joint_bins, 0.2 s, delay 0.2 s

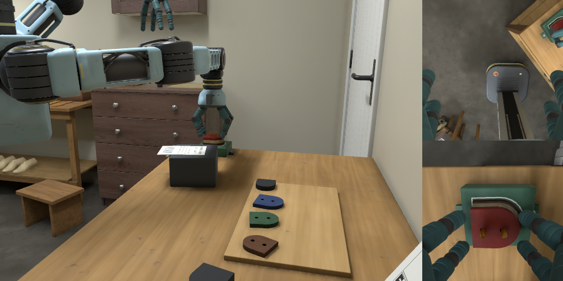R joints 94 13 -94 57 -85 89 -87, 584 -82 67, 0 0 -100, 66 -75 0, 52, tips 19 -34 131, 19 34 131, -19 35 131, -19 -34 131. L joints 140 5 -138 37 -31 111 -69, 528 157 385, 0 0 -100, 0 -100 0, 112, tips 19 66 131, 19 -66 131, -19 -66 131, -19 66 131. Torso joints 590. Base. Camera -64 -1004 335, 55 79 -25, 82 -57 0

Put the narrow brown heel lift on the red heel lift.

136 162 131 168 131 135 141 119 128 128 128 128 128 128 128 128 128 128 128 128 128 128 128 128 128 128 128 255 128 128 128 128 128 128 128 128 128 128 128 128 128 128 128 128
